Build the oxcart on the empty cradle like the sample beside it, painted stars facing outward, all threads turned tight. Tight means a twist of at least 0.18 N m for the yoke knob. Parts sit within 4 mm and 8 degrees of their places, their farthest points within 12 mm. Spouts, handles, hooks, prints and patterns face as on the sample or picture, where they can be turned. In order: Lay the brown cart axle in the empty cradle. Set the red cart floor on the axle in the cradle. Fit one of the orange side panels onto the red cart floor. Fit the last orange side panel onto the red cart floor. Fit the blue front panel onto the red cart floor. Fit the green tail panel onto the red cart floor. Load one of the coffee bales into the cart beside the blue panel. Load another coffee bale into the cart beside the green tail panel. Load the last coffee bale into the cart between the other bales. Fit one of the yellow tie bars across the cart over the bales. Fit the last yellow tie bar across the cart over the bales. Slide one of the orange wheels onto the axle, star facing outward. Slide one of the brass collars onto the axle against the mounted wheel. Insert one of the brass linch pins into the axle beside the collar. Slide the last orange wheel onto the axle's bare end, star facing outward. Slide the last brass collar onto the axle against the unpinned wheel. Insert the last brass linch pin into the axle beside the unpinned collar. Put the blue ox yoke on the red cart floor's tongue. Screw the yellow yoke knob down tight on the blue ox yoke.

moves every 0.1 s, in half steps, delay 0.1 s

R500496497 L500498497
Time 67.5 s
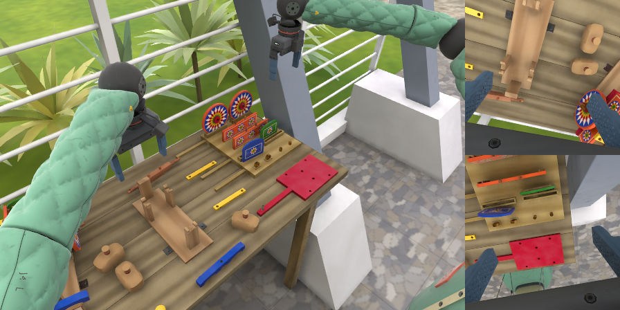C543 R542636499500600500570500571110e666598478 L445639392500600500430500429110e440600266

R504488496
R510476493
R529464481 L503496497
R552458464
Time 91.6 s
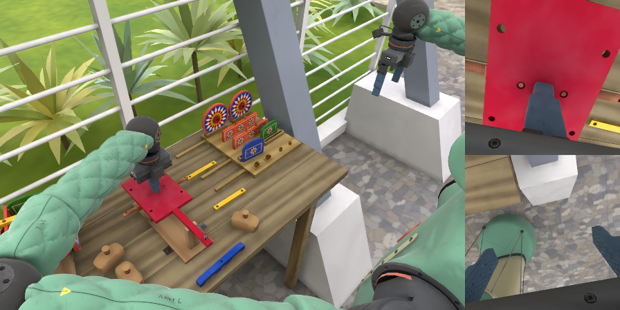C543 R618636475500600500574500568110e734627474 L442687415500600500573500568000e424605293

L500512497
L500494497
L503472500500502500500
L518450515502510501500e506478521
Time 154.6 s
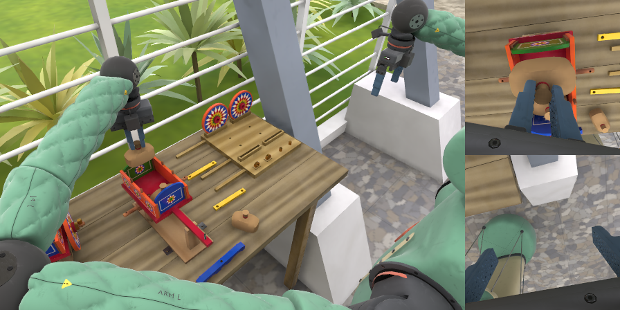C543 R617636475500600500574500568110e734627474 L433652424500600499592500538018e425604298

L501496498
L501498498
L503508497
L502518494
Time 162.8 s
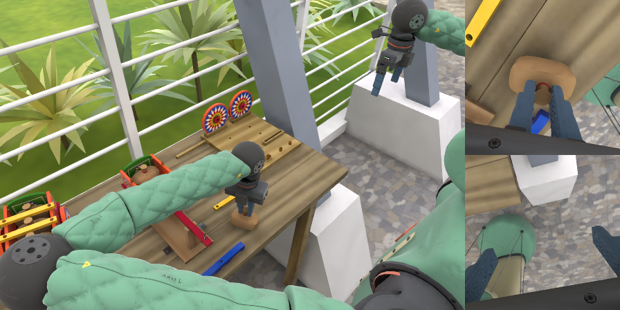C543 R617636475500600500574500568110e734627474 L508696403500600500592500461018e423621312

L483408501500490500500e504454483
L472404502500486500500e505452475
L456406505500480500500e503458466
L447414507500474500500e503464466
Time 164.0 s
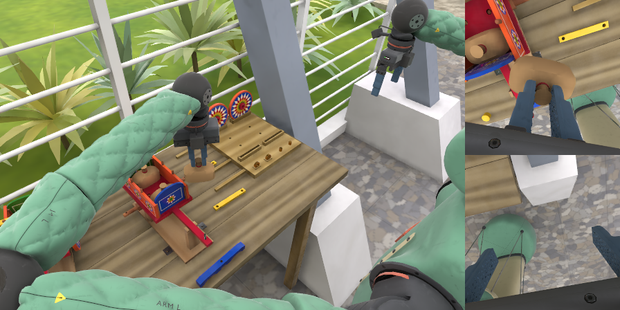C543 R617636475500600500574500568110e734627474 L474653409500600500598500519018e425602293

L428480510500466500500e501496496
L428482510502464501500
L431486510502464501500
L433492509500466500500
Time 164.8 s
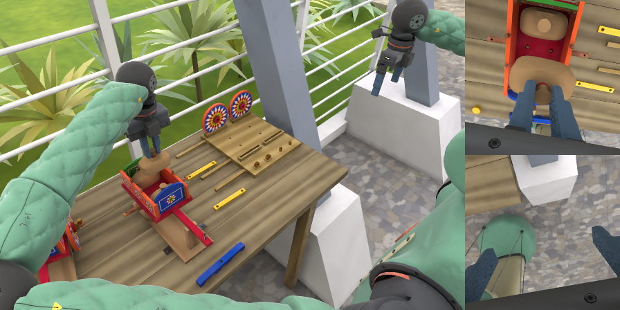C543 R617636475500600500574500568110e734627473 L444650414501600500576500565018e425602289

L488508498
hold
hold
hold
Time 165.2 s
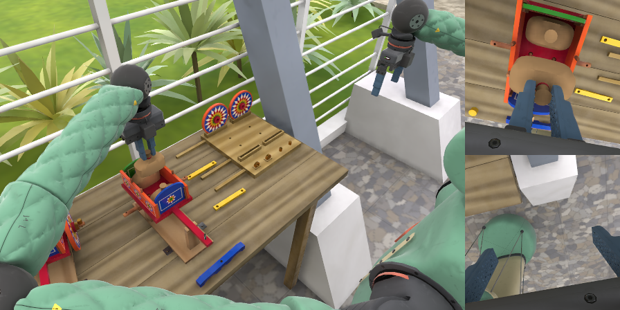C543 R618636475500600500574500568110e735627473 L442652415500600500573500568018e425603289

L500508497498500499500
L501520498
L501538498e497512513
L500552497e495520512
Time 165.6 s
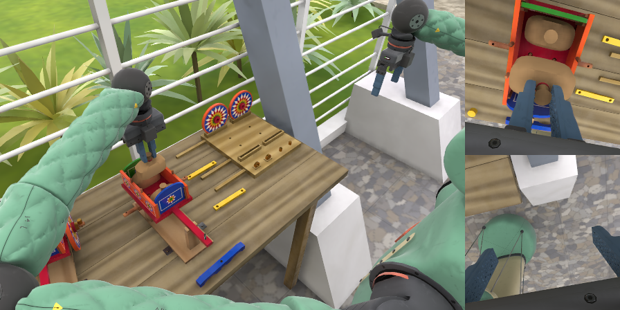C543 R618636475500600500574500568110e734627473 L442655415501600499573500568018e425604290

L500558497e494526510
L500560497e494526510
L500552497
L501540496
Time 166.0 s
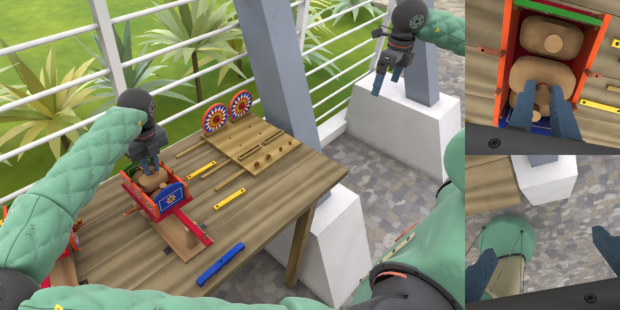C543 R617636475500600500574500568110e734627473 L442669415501600499573500568018e424608290

L501526496
L500518497
hold
L500500497
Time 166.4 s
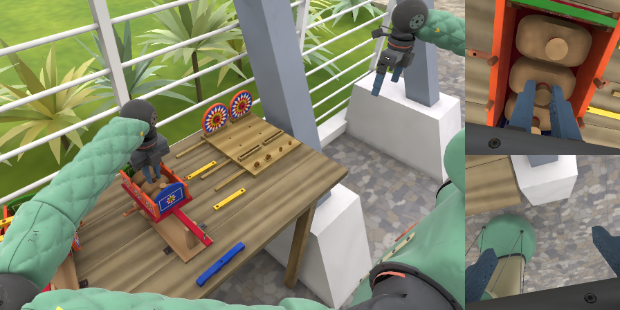C543 R618636475500600500574500568110e735627473 L442675415501600499573500568018e423612290

hold
hold
L500500497500500500512
hold
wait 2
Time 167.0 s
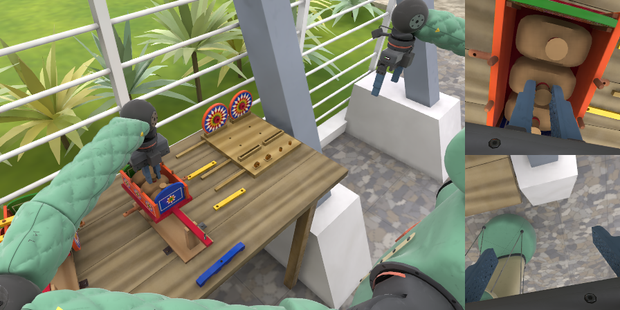C543 R618636475500600500574500568110e735627473 L442675415501600500573500568026e423612290

hold
hold
L500490497
L500480497
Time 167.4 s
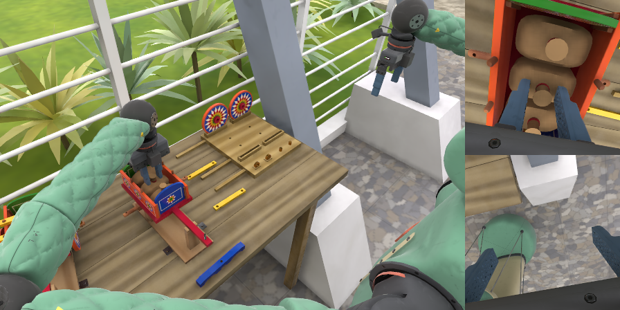C543 R618636475500600500574500568110e735627473 L442675415501600499573500568030e423612290

L500466497
L504452498500502500500
L519444503500514500500e506476518
L535448506500526500500
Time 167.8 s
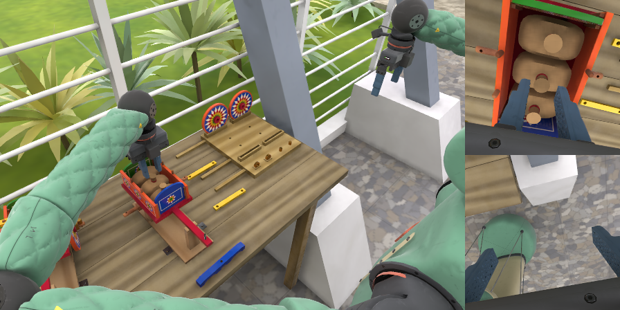C543 R617636475500600500574500568110e735627473 L442667415501600500575500566030e423609290

L553468511500542500500
L568492518500554500510
L577510520500560500500
L577522518500562500500e501508551
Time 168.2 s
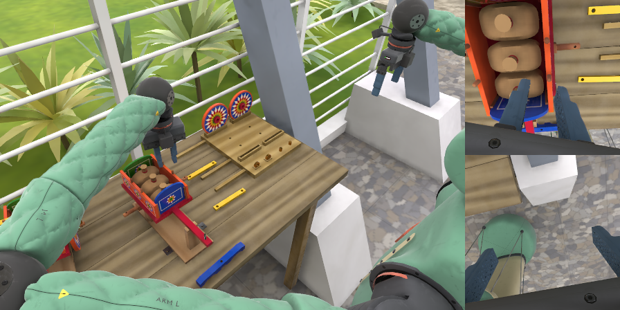C543 R618636475500600500574500568110e735627473 L455662419500600499593500537039e424606295

L575528516501560498500e501512551
L577534518501560498500e502516557
L578540519500560500500e502522562
L575546519500560500500e504526564
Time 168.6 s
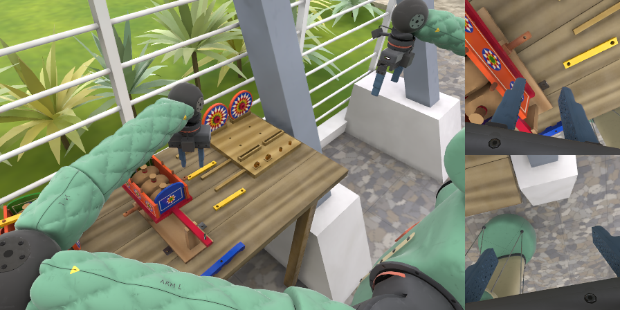C543 R618636475500600500574500568110e734627474 L472669423500600499600500491040e425608305

L574552518501560498500e505528562
L574556518501560498500e507530563
L572562517501556498500e507536563
L568568516501552498500e510540566
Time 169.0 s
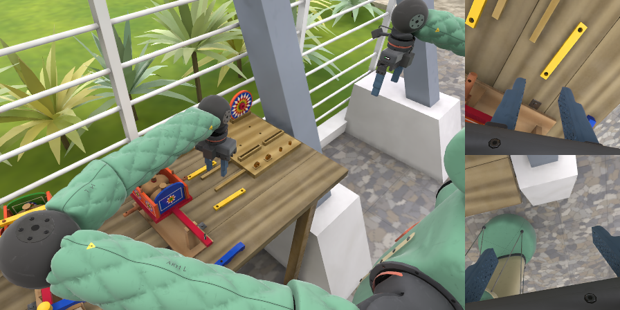C543 R618636475500600500574500568110e734627474 L489682428500600499585500448040e426613318

L558570512501544498500
L545570509500534500500
L525554505502522501500
L510536501
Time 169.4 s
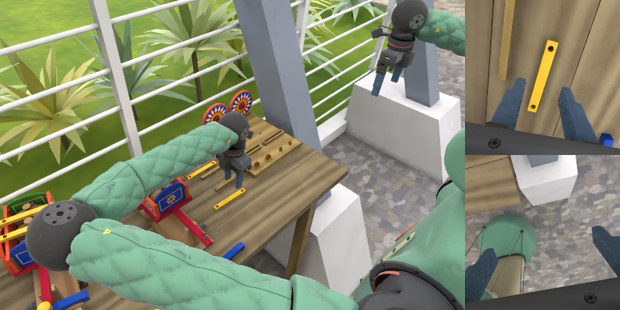C543 R618636475500600500574500568110e734627474 L500697431500600499565500424040e427621329

L503514497501502498500
hold
hold
hold
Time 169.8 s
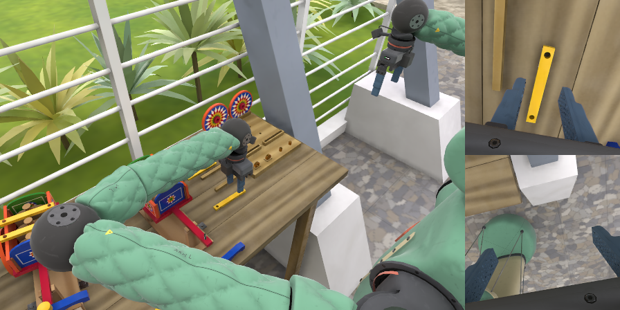C543 R618636475500600500574500568110e734627474 L501701431500600500564500423040e427624331

L498510499
L500522497
L500538497
L500546497e502522513
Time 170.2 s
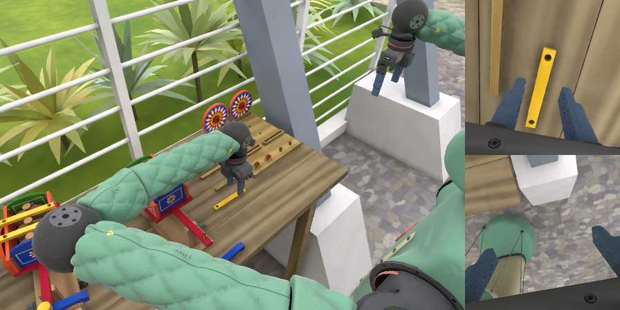C543 R618636475500600500574500568110e734627474 L501704431500600500564500423040e427626331

L498540496e504520514
L500524497
L501510498
L500504497
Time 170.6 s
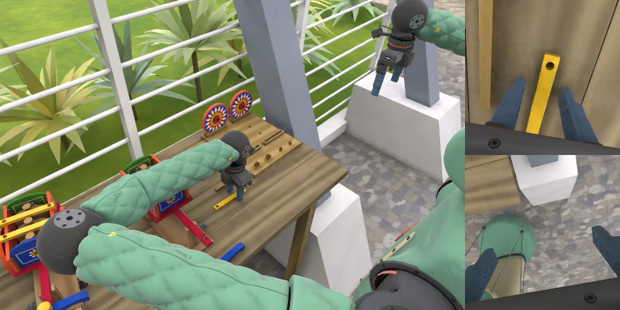C543 R618636475500600500574500568110e734627474 L501712431500600500564500423040e427629332

hold
L500498497500500500460
hold
hold
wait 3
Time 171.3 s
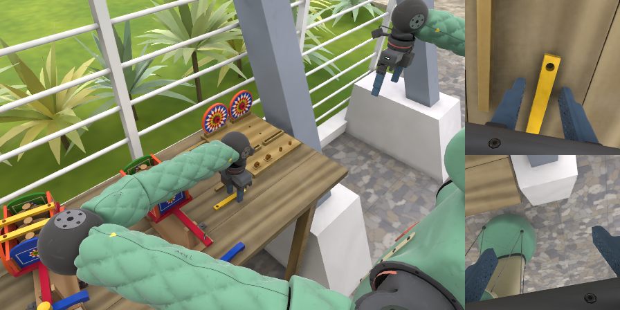C543 R618636475500600500574500568110e734627474 L501713431500600500564500423040e427630332

hold
hold
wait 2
L500484497
L500468497
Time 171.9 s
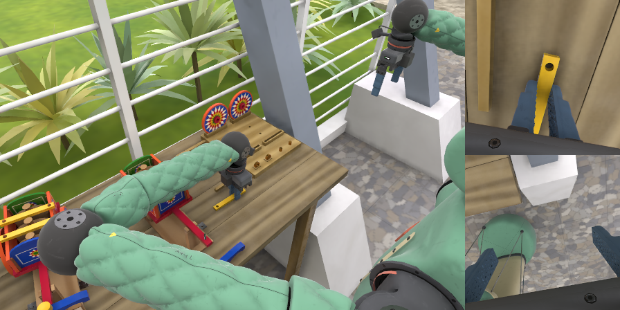C543 R618636475500600500574500568110e734627474 L501713431500600500564500423014e427630332

L498440496
L495412496
L488396492e500452484
L479394490e501448480
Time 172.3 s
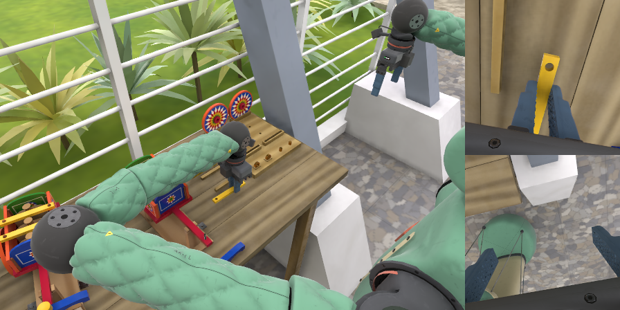C543 R617636475500600500574500568110e734627474 L500701431500600500564500423014e427624330

L468396486e499454470
L456398484500498500500e497460463
L443408478e495466454
L431416473500498500500
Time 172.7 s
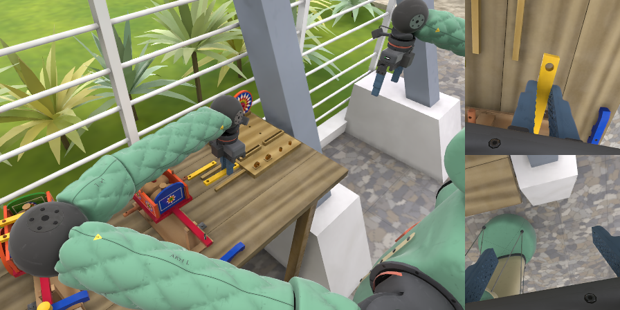C543 R618636475500600500574500568110e734627474 L493678429500600500564500423014e427613322

L419432469500496500500
L409446468
L402462464499498502500
L400478463499496502500e492506441
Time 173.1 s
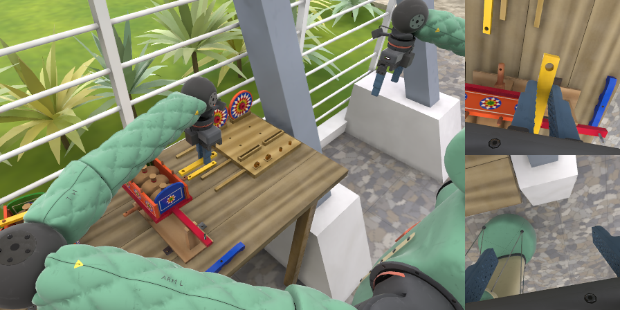C543 R618636475500600500574500568110e734627474 L476663423501600500566500425014e425609307

L402496464e494508445
L412510468500498500500
L437518476502498501500
L465520486502498501500
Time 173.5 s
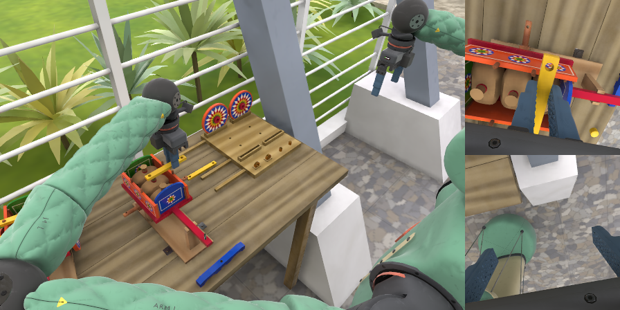C543 R618636475500600500574500568110e734627473 L455662416501600500567499426014e423611293

L485510493
hold
L503498497
hold
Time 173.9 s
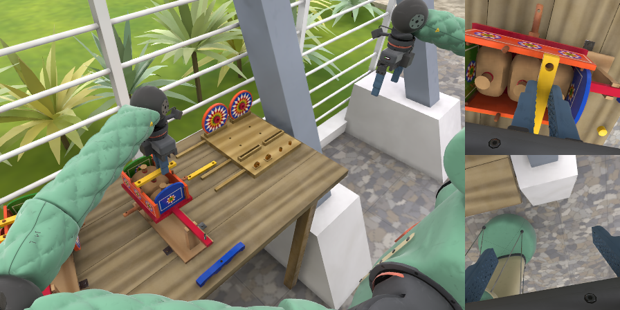C543 R618636475500600500574500568110e735627473 L450665414500600500568500427014e423613290

L500498497
hold
L500504497
L497516497
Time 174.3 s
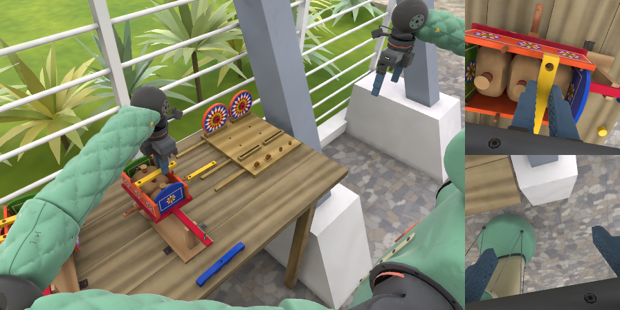C543 R617636475500600500574500568110e734627474 L450665414500600500568500427014e423613290

L497522497
L497520497
L498514496
L501512496
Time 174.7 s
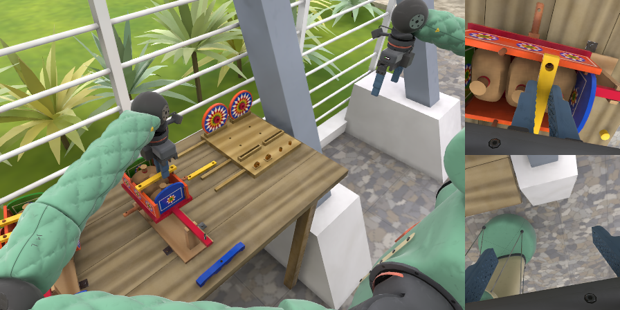C543 R617636475500600500574500568110e734627473 L450669414500600500568500427014e422615290

L501510496
hold
L500508497
hold
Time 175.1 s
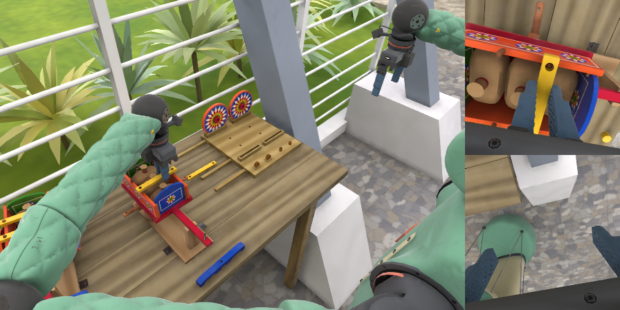C543 R618636475500600500574500568110e734627473 L450670414500600501568501427014e422616290

hold
L500516497
L501528498
L501534498e498512512
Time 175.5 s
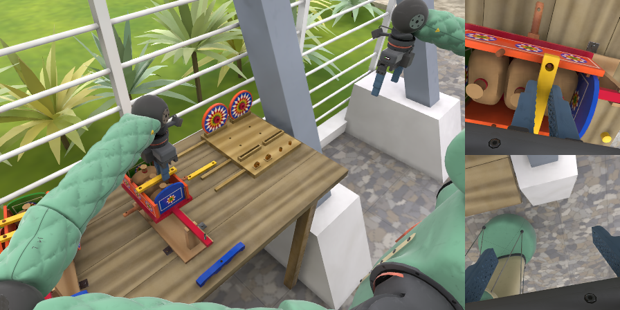C543 R618636475500600500574500568110e734627474 L450671414500600501568500427015e422616290

L501532498e500508513
L500536497
hold
hold
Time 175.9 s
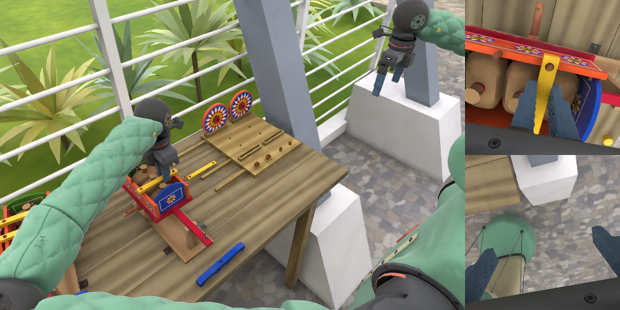C543 R618636475500600500574500568110e734627474 L450673414499600501568501427014e422616291

hold
L498526496
L498518496
L498508496
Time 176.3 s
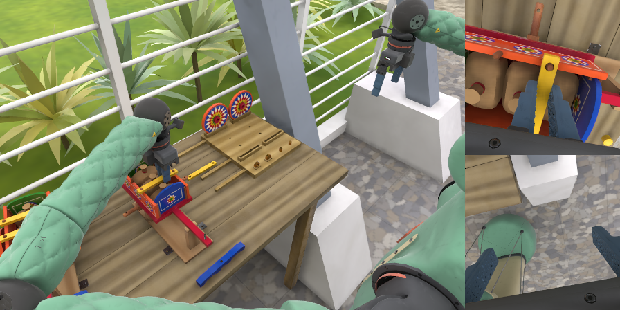C543 R618636475500600500574500568110e734627474 L450673414500600501568501427014e422616291

L498502496
L498500496
L500498497500500500510
L500498497500500500508
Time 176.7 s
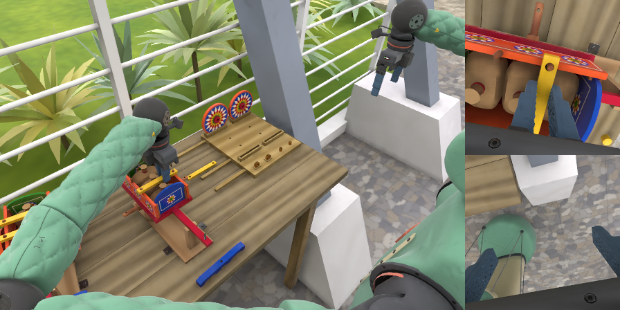C543 R617636475500600500574500568110e734627474 L450673414500600500568500427014e422616290

hold
hold
hold
hold
hold
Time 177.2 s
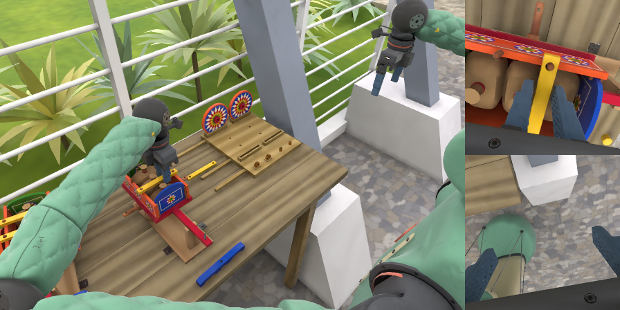C543 R618636475500600500574500568110e734627474 L450673414500600500568500427022e422616290

L500478497
L502460501
L510460519
L518474541500502500500
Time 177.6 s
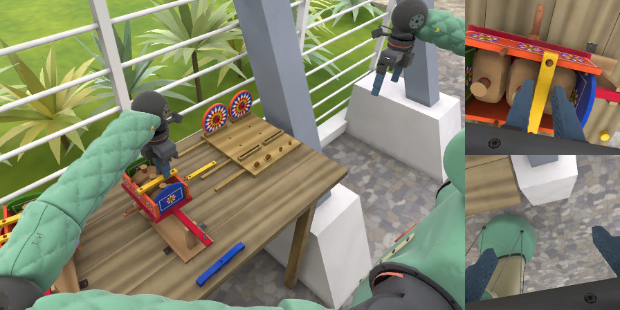C543 R617636475500600500574500568110e734627474 L450667415500600500568500427022e422614291

L525496566e507488582
L533518582500502500503
L536532585
L533540582502502501500
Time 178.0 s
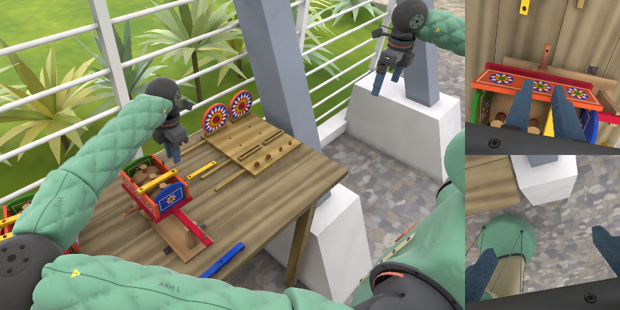C543 R618636475500600500574500568110e734627473 L456668431500600500567499426022e424612306

L532548580502502501500
L532554574
L528564569500502500500e520530588
L525570560e519534576
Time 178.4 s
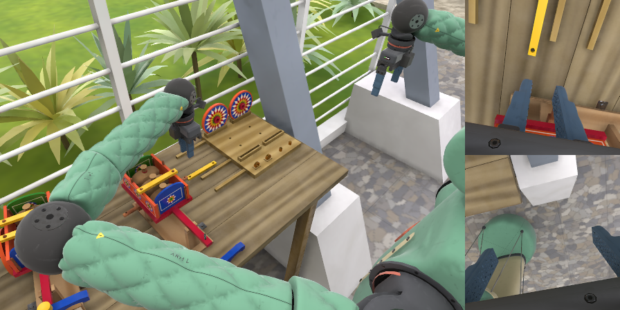C543 R617636475500600500574500568110e734627474 L463680449500600499566499425025e427616325

L519578545e515542560
L512578526
L502560510
L502536501
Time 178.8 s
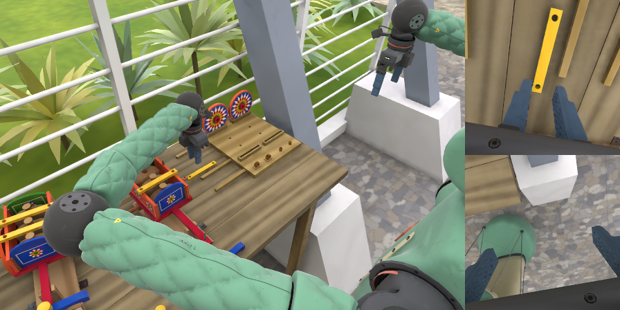C543 R617636475500600500574500568110e734627474 L467697458500600499566499425025e430624337

L500514497
hold
hold
hold
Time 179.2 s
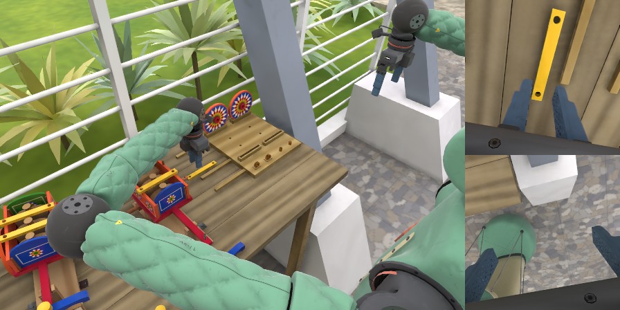C543 R618636475500600500574500568110e734627474 L467701458500600500566500425025e430626338

L500510497
L500522497
L501538496
L501546496
